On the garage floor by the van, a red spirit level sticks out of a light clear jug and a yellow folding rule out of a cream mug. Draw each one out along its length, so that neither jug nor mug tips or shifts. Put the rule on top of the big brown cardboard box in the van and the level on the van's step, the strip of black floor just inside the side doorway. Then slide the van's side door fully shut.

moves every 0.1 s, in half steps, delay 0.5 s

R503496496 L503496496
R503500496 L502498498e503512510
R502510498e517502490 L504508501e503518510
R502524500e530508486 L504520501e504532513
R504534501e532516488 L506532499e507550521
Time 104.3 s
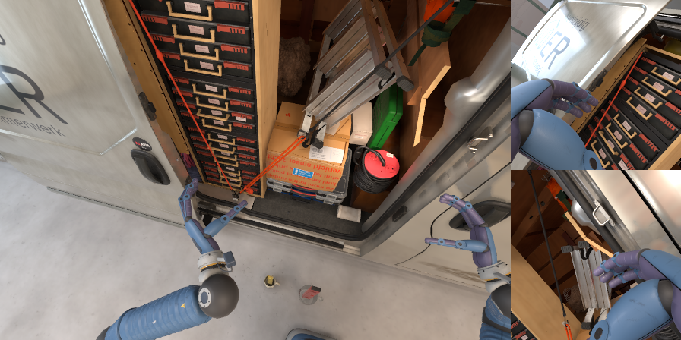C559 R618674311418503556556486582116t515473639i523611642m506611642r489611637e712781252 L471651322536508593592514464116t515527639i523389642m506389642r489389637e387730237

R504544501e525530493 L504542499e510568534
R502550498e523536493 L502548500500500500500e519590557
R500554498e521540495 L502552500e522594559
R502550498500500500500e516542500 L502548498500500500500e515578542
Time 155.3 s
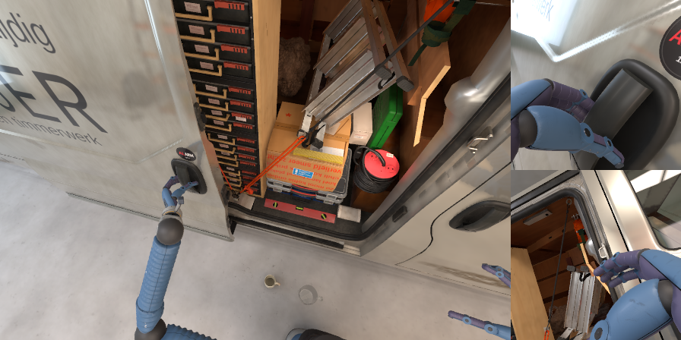C559 R621676266430514570556451566116t515473639i523611642m506611642r489612637e735758245 L431723370548541578585499448031t515480646i524431643m507436643r490409638e389793244

R498496498 L675494440502522504500t501488499r500505500e523464549
L669496442502522502500r500505500e529452553
L667494439502522502500t501487499i497518494m500504499r500504500
R500498496 L669496440502520502500m500503499r500504500
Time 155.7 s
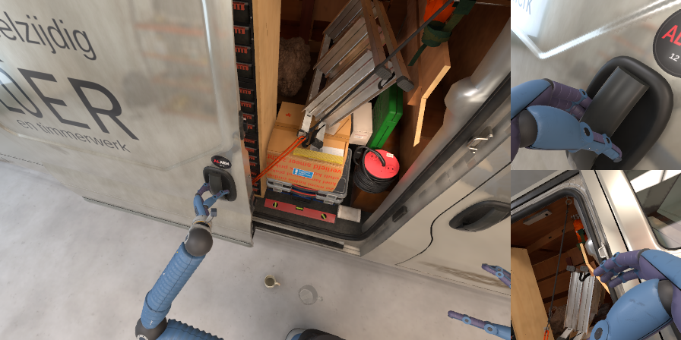C559 R622676266430514570557451566116t515473639i523611642m506611642r489612637e736759245 L465723359559541570577499436025t515476647i524433642m506439641r490414637e390789248

L671496440502520504500t501490500i497519494m500504499r499504500e548438576
L675496440502520504500m500504498r499504500e556432578
L675496440504520504500r500504499e566430581
R505498494 L669498442504520504500r500504499e574432582
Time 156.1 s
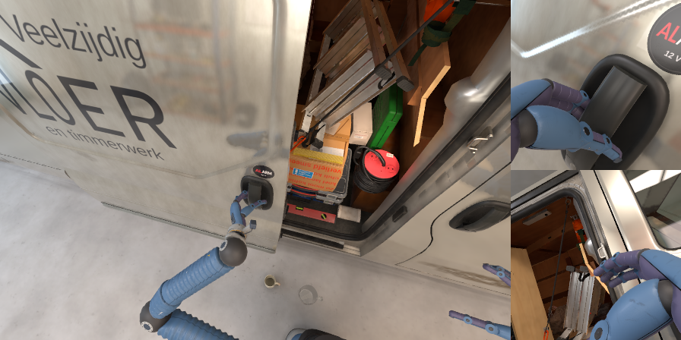C559 R622676266430514570557451566116t515473639i523611642m506611642r489612637e736758245 L499723349569541560566498425019t515475647i523438641m506445640r490421637e394782259

L663496441504518502500r500504500e580432581
L649496446504516502500r500503500e579436573
L634498452504516504500r500503500e578444565
L613498460t500496499i500511497r500503500e576448556
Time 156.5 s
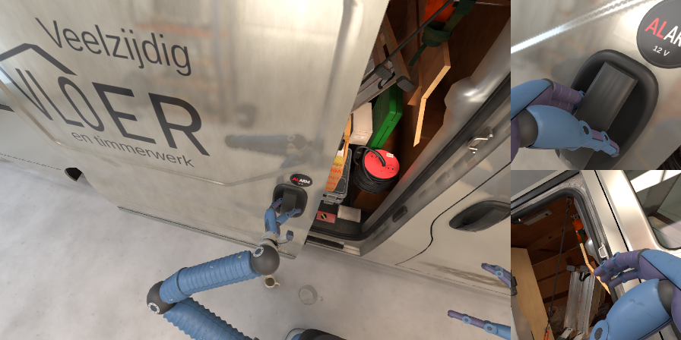C559 R622676266430514570557451566116t515473639i523611642m506611642r489612637e735758245 L532722339577542549554498416010t515468647i522440640m506447639r489425637e403770273

L594498464502506502500t500495499i500508498r500503500e571454548
L577496474502502502500t500482497i498518496m499514497r500503500e564460541
R498496496 L560496482i498519496m499516497r500503500e555468532
L537496488t501481497i498519495r500503500
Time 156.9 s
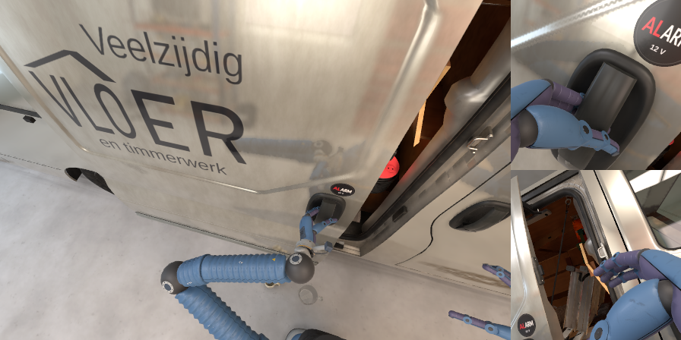C559 R622676266430514570557451566116t515473639i523611642m506611642r489612637e735758245 L562722330582541539544498410007t516468647i521447638m506446640r489430637e418756288

L519496490t502484499i498515496m500511496
Lt501488499i498510497m500508496
Lt500493500i498507499m500506497r500501500
R500498496 Lt500497499i499506498
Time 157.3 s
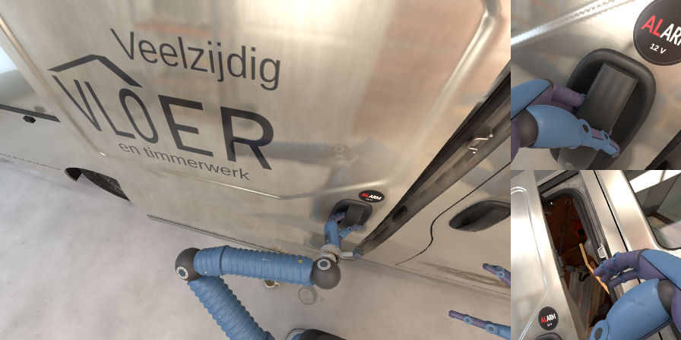C559 R622676266430514570557451566116t515473639i523611642m506611642r489612637e735757245 L580722325583542536540499408007t515470646i522449640m506448641r490434636e432747297

R500498496 L519496490t501499499i499506498m500505497r500500501
L550496485t501499500i499506498
L579496492t500499500i499507498m500504498e575462536
L601496511t501500500r500501500e586460541
L609498530t500495500i499510497r500499501e592468544
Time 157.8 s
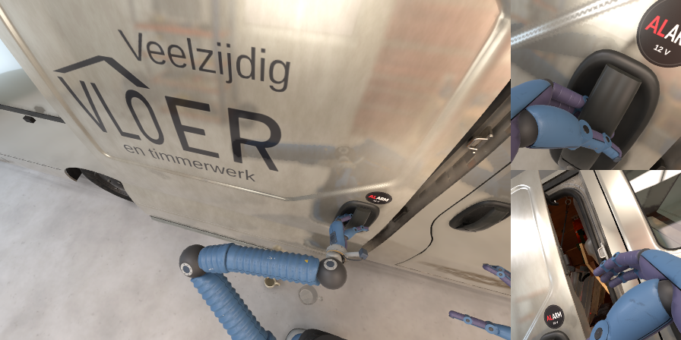C559 R622676266430514570557451566116t515473639i523611642m506611642r489612637e735757245 L583723325584542535540498408009t516476646i523452641m506451642r490436636e436744300

L621500552t501487501i499508498m500499500r501498501e597480549
L626502562t502485501i499507498m500498501r501498502e597488549
L626502560e598490545
L617502555t502485500i499507498m500497501r500498502e588492538
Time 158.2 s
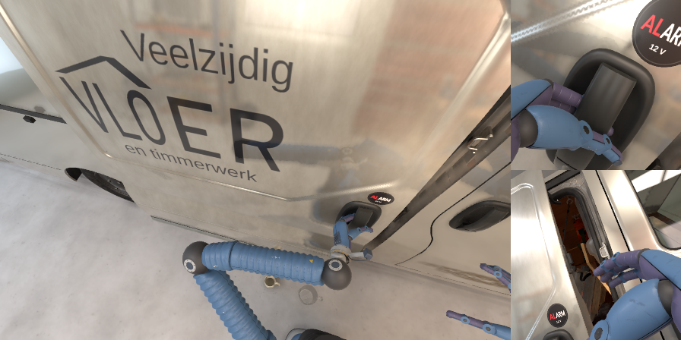C559 R620676266430514570556451566116t515473639i523611642m506611642r489612637e735758245 L588722324584541536540497409013t515480645i522450642m506454641r489440636e442741303

L600502545t502484500r500499501e575494530
L583502535e564494523
L565502527
L556502522
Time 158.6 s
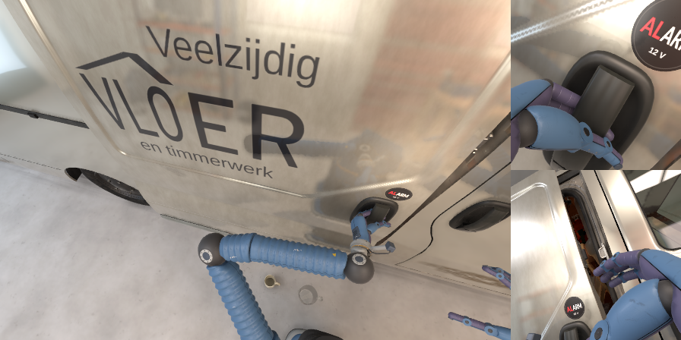C559 R621676266430514570557451566116t515473639i523611642m506611642r489611637e736759245 L604722331583540538543497410010t514483646i521456639m506460639r489446635e458736310

L548502517
L539502512t501486500r500499501
L526502505
hold
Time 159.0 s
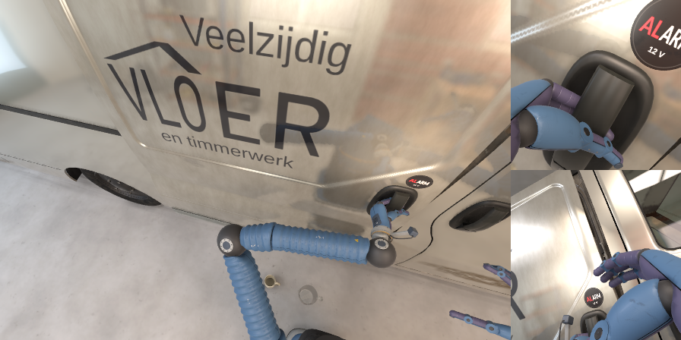C559 R622676266430514570557451566116t515473639i523611642m506611642r489612637e736758245 L622722340584540537542497409009t514482646i521456640m506460639r490446636e473734316

hold
L518502502
L514502501
L496502500
